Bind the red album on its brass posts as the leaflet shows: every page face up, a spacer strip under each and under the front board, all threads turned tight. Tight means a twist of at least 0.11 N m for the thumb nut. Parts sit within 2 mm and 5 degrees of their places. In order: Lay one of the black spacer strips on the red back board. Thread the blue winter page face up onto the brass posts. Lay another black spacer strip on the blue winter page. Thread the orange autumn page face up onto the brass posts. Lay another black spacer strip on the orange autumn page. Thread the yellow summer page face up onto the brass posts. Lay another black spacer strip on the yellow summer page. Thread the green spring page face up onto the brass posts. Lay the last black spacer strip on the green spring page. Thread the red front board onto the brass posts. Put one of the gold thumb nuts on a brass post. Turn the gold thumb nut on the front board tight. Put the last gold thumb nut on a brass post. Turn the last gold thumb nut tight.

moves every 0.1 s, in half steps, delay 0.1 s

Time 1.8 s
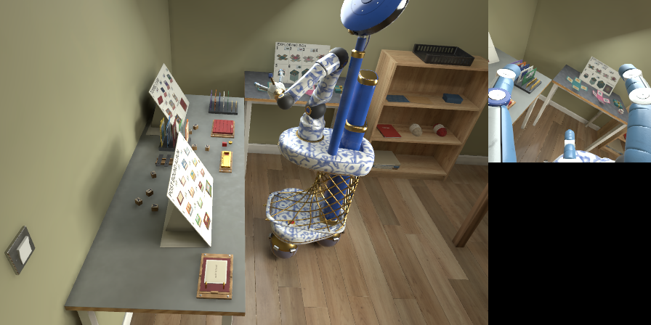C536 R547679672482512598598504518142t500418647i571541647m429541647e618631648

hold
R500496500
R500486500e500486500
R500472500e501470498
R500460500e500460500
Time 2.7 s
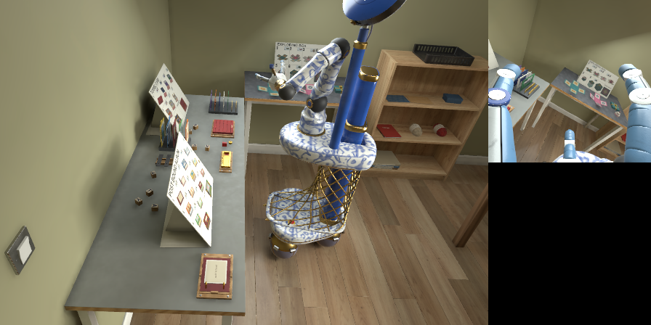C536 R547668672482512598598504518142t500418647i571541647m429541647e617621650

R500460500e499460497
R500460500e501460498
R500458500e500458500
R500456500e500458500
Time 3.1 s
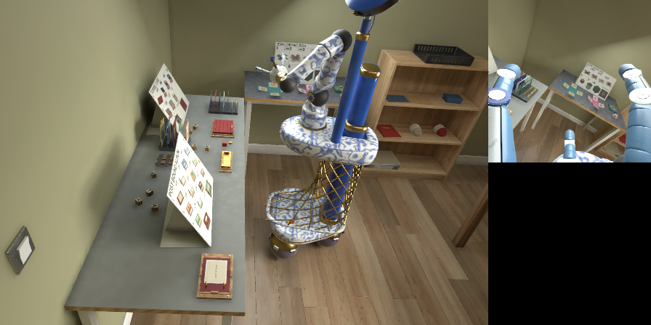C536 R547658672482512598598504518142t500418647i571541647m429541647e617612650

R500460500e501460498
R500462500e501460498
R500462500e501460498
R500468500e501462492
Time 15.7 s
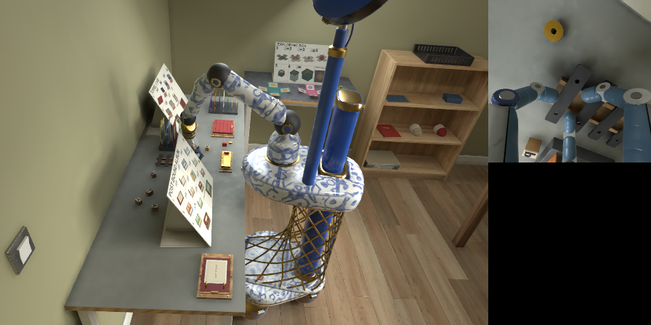C536 R450762610501600500400501500033t500477633i522512632m478512632e485633578

Ri496498500m504498500
Rt500503500i496498500m504498500
Rt500503500i496498500m504498500
Rt500498500i501500500m504497500
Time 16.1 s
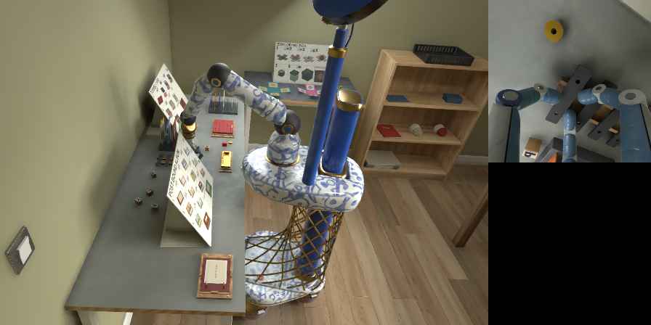C536 R450762610501600500400501500025t500479633i518511633m482511633e485633578

Rt500498499i501500500m504497500
Rt500501499i499499499m501499499
Rt500504498i496497498m502498498
hold
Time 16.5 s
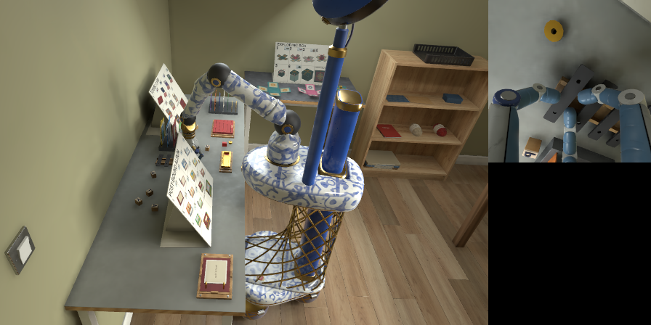C536 R450762610501600500400501500024t500478633i517511633m485509633e485633578

hold
Rt500504498
Ri499498499
hold
hold
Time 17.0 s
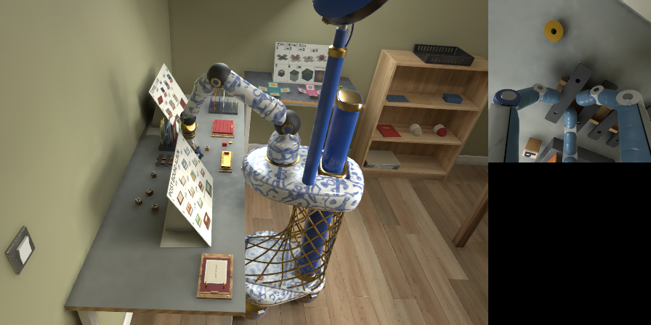C536 R450762610501600500400501500022t500478633i515510632m486510632e485633578

R504484500
R510466498499502502500
R523444493498506505500
R536430488497510507500m500497499
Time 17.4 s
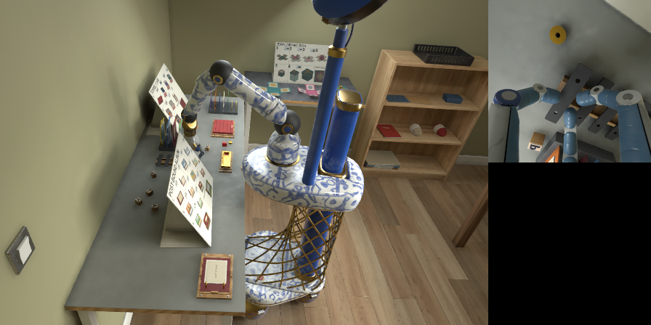C536 R451758609501600500400501500022t500478633i515510632m486510632e487630578

R546418481495512507500
R552412473494516508500e578422478
R556410463494518508500e588422474
R553414454492518508500e595428474
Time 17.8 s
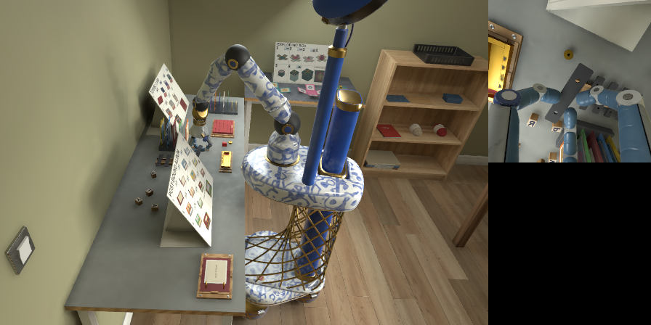C536 R460741605493600497401494510022t500478633i515510632m486509632e502613575

R547420442492520508500
R542426431492522508500
R536436420491522505500
R529444410491522505500
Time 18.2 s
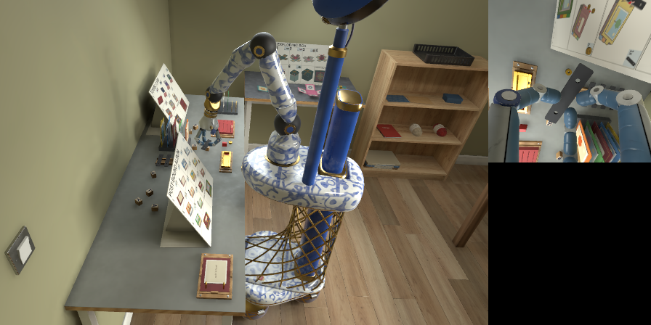C536 R471721590484599494405486527022t500478633i515510632m486509632e524599569

R521452402492522503500
R518458401490522502500t500505497i500499500
R515466397491522500500
R516476395491522500500
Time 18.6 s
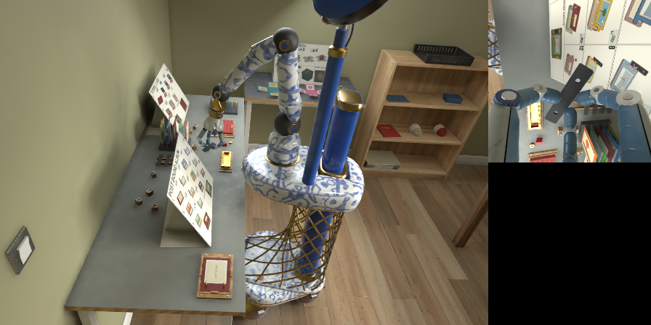C536 R474712572479597491410485542022t500478633i515510632m486510632e544593568

R517482394491522500500
R517488392489522500500
R517496392490522498500
R517502392491522496500
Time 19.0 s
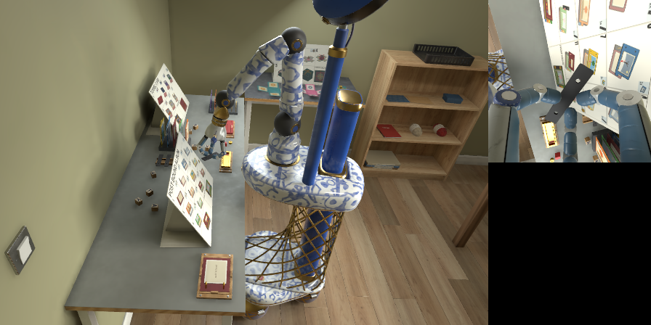C536 R478708545477596488420488559022t500479633i515510632m486510632e550592568

R518510390491524496500
R517514392493524497500
R517520392493524495500
R516524391494524493500
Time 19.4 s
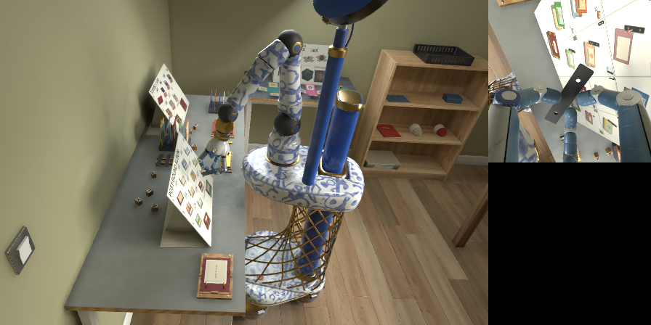C536 R482710521477596487432494573022t500479633i515510632m486510632e547593562

R515528393497524492500
R515532393499524493500
R514536395499524493500e477530413
R516538395500524491500
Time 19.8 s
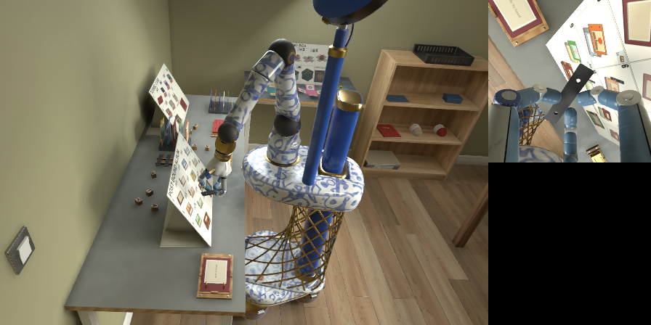C536 R485717498480597489446498584022t500479633i515510632m486510632e539597547

R515540397500524491500
R512542398500524489500
R512544398502524490500
R512546398502526490500
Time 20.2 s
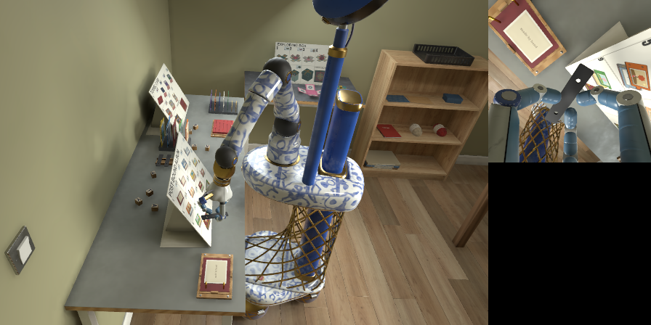C536 R488726476487599494463501593022t500479633i515510632m486510632e535607527

R514548399501526492500
R513550401501524492500
R512552403502524490500
R512552405500524489500
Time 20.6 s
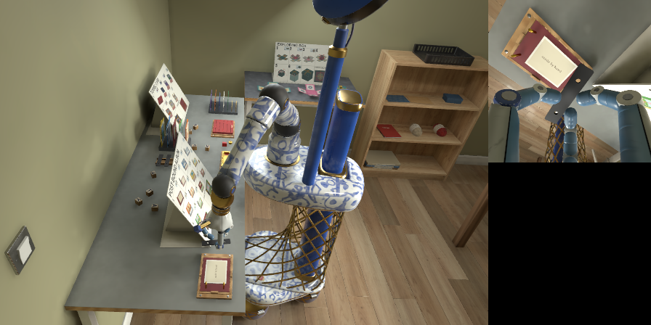C536 R491736454493600499481500598022t500479633i515510632m486510632e533622510

R512546413500522491500
R510540428499520493500
R506530448497514497500
R504520467499508497500
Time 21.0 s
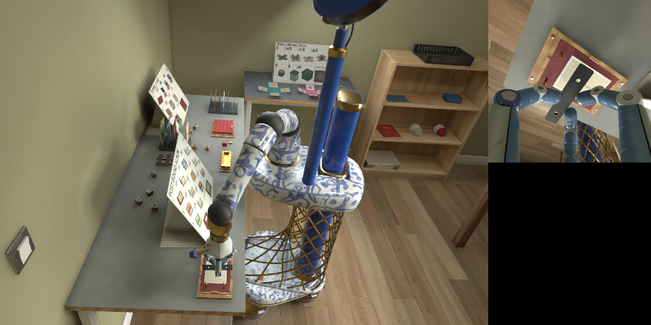C536 R493746436499600501497499600022t500479633i515510632m486510632e530641497

R500510485
R500504496
hold
R500498500497500501500
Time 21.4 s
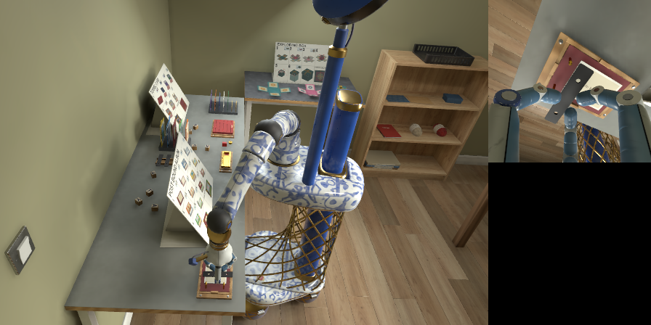C536 R494748433500600501499499600022t500479633i515510632m486510632e530647495

hold
hold
R496506494499500502500
R492512488498500504500
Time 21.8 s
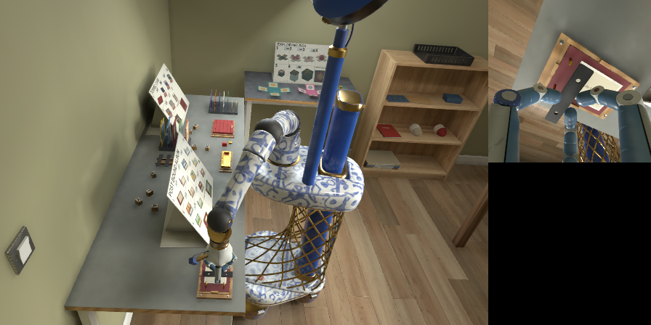C536 R494748433499600500499500600022t500479633i515510632m486510632e530646495

R493514486498500505500
R493514486498498505500
R494516489
R495516491498500504500
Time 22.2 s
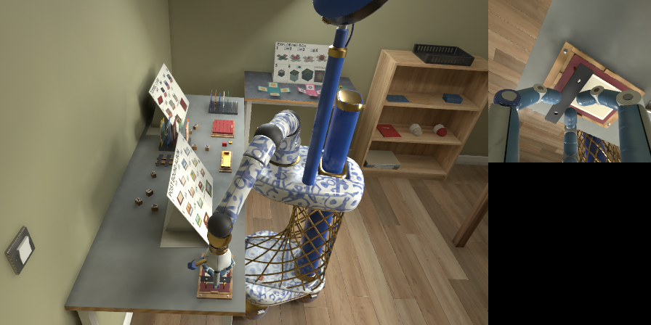C536 R492751430496600498498502600022t500479633i515510632m486510632e530650494

R497516497
R500512500
R499512502
R499516502
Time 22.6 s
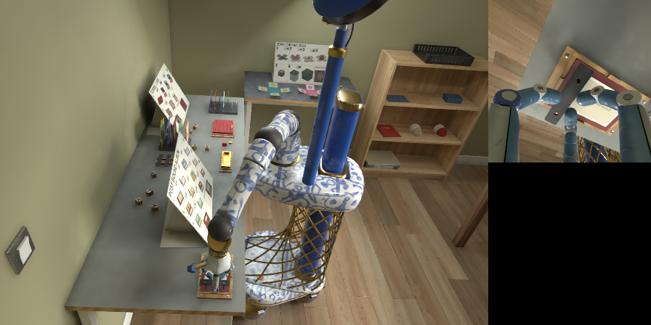C536 R492754429495600498499502600022t500479633i515510632m486510632e530652493

R500512500
R500508500t500504498i501497500
R500504500
R500502500
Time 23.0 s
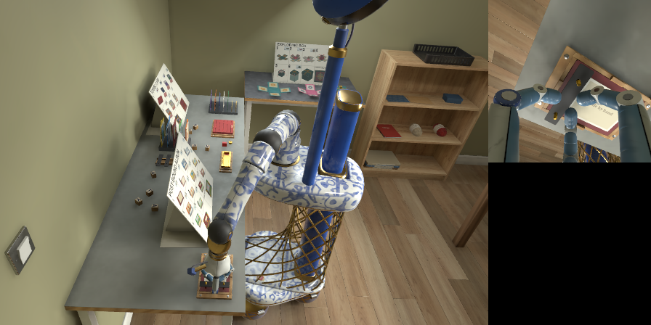C536 R491757429495600498499502600022t500479633i515510632m486510632e530654492

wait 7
R502502501
hold
hold
R500500500
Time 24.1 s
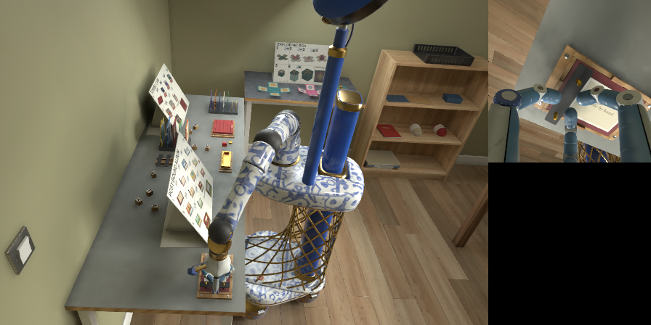C536 R492757429495600498499502600022t500479633i515510632m486510632e530654492

hold
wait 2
R500506500
R500514500
R500516500
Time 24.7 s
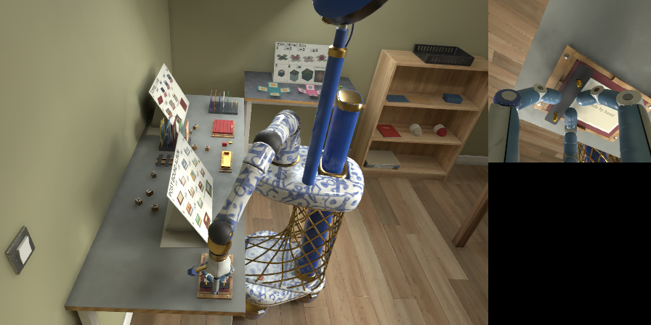C536 R492758429495600498499502600022t500479633i515510632m486510632e530655492

R500514500t500503499m500497500
R500508500t500501500i500499500m500499500
R500502500t500499500i501500500m499500500
Rt500498500i501501500m499501500
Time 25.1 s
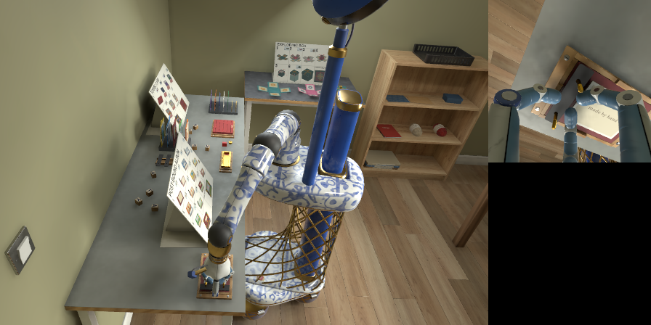C536 R492761429495600498499502600022t500479633i515510632m486510632e530657492

Rt500497500i502501500m498501500
Rt500497500i503502500m496502500
Ri505502500m494502500
hold
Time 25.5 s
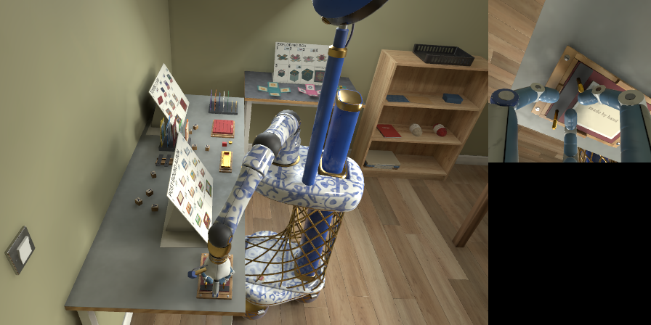C536 R492761429495600498499502600028t500475633i518512632m483511632e530657492

Rm496501500
hold
R500498500i501500500
R500488500
R500474500
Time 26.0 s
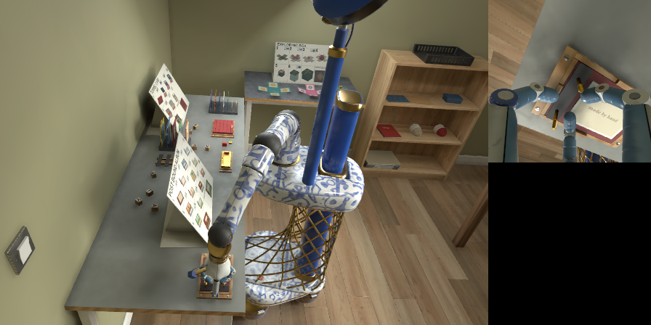C536 R492761429495600498499502600034t500475633i521513632m479513632e530657492

R501460503
R501454503
R500460500
R500472500
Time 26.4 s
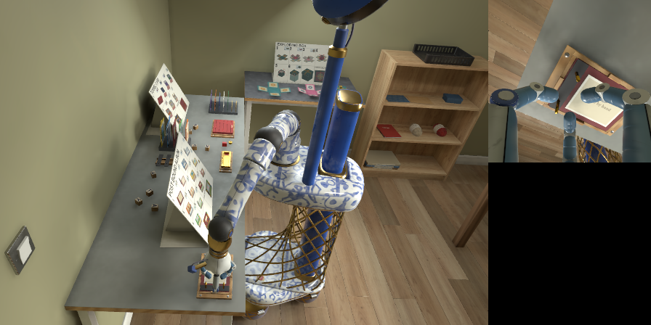C536 R492753429495600497499503600034t500475633i522513632m479513632e531651493

R500486500
R500494500
hold
hold
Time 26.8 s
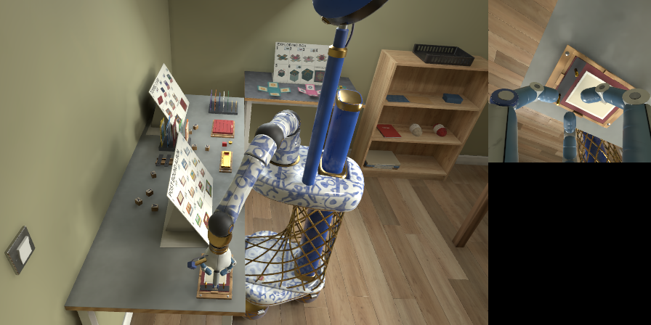C536 R492749429495600498499502600034t500475633i522513632m479513632e531649494

R500500500m500500501
Rt500494505i506503506m494503506
Rt500478513i521512514m479512514
Rt500457515i533519515m467519515
Rt500457508i538522508m462522508
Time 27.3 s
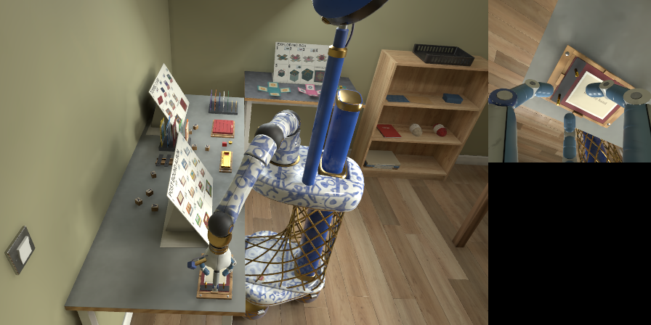C536 R492749429495600498499502600063t500460643i534520643m466520643e531649493

Rt500466500
Ri517510497m483510497
Ri508505498
hold
